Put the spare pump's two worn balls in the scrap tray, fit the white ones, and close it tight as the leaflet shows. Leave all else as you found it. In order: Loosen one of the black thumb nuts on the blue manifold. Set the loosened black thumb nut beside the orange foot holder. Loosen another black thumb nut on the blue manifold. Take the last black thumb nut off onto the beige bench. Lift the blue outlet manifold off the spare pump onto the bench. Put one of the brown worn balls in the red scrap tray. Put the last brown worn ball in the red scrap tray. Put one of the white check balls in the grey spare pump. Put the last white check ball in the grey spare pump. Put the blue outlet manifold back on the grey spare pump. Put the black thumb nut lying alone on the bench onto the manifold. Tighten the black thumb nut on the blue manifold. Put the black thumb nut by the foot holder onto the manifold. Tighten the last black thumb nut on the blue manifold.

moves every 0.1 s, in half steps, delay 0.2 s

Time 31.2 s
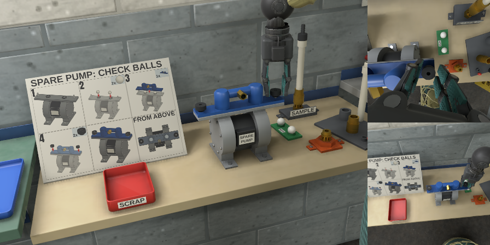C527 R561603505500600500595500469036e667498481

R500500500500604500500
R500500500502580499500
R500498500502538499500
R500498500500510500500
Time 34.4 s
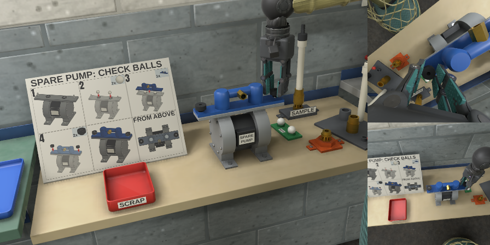C527 R561603505499600500409499542028e680539510

R501498502500394500500
R501498502500396500500
R499496502500396500500e496540515
R499494502500394500500
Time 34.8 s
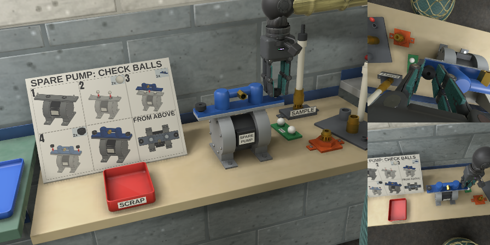C527 R561603505500600500406500465028e680547513

R500492500500394500500
R500492500500396500500
R500490500500420500500
R498496499500462500500
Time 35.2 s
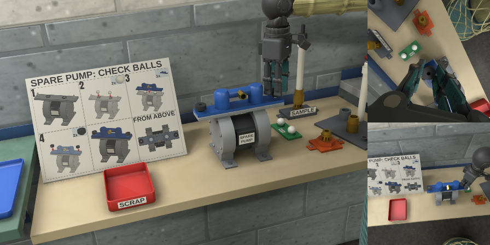C527 R561602505500600500460500408028e680555516

R498502499
hold
R501500498500500500500
R501486498
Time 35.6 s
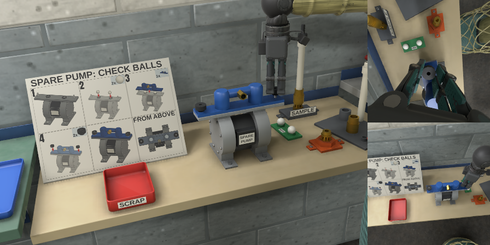C527 R561602505500600500476500403028e679556517

R501464498500502500500
R506456491500512500500e504480493
R520468478500526500500e517482492
R533494467501542498500
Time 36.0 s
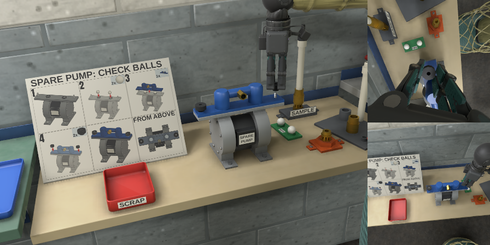C527 R562596504500600500472500404028e680553516

R540520457500558500500
R542544451500570500500
R543556453498574499500
R538564456498574499500
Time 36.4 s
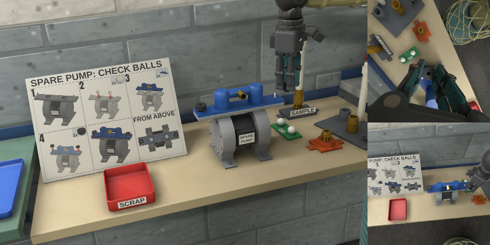C527 R570600496500600501436501424028e688549513

R532570463498576499500
R527574468500576500500e519510499
R526576474500576500500
R523578477500574500500
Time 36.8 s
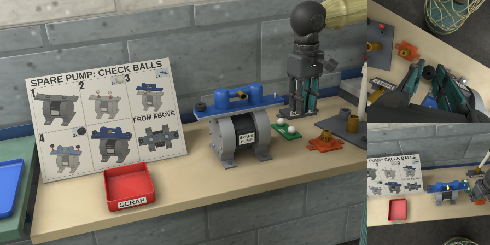C527 R577615487500600500404500470028e694550512

R520578478500574500500
R516572479500566500500
R515560483500554500500e502520507
R511548488500538500500
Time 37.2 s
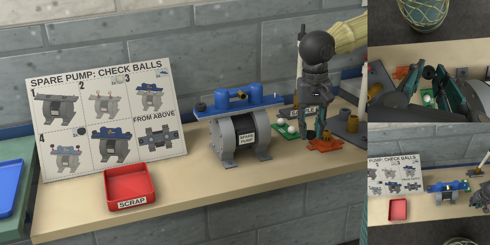C527 R582632483500600500403500524028e695552512

R506540491500524500500
R502532494500512500500
R501528498
R500522500500502500500
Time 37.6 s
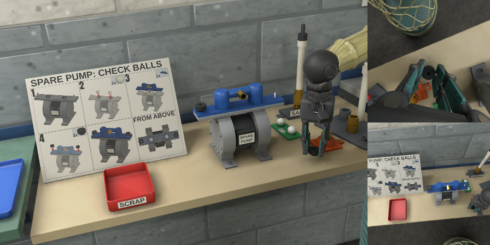C527 R583641481500600500410500543028e694556514

hold
hold
R500502500500500500517
hold
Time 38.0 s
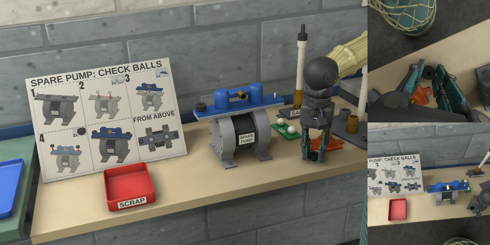C527 R584644481500600500410500544028e694557514

hold
hold
R498494499
R498476499
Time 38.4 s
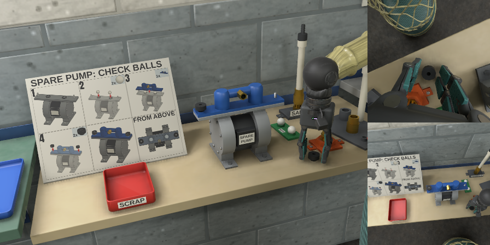C527 R584644481500600500410500544046e694557514

R495452497500502500500
R482430491500512500500
R465418485500524500500
R451418481500530500500e457448489
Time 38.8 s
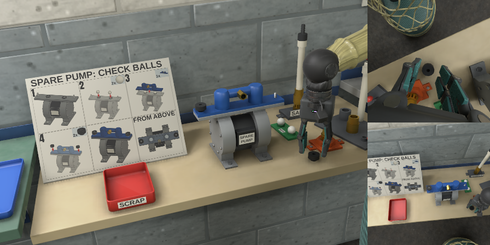C527 R582635480500600500412500548046e694551513

R447422482500534500500
R441426487500536500500
R436430492500536500500
R433432495500536500500
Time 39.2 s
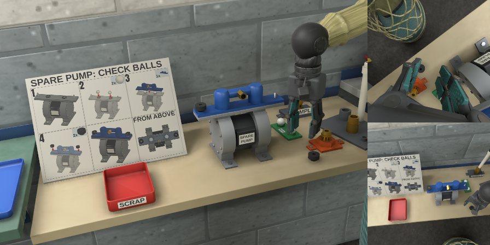C527 R571617476500600500427500568046e683539510

R432432499500536500500
R431432503500536500500
R429434504500536500500
R428442506500534500500
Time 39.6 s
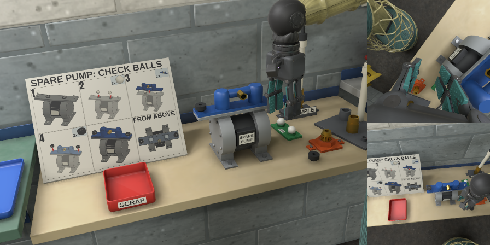C527 R556602476500600500448500585046e670528505

R427452510500534500500
R426462516501536502500
R425472520501536502500
R422482521502536501500
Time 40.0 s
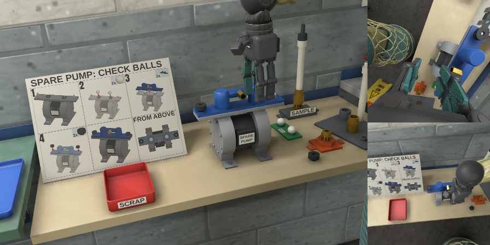C527 R540591478500600500473500596046e656520500

R421490525500536500500
R420500529500534500500
R421508533501534502500
R425516532501532502500
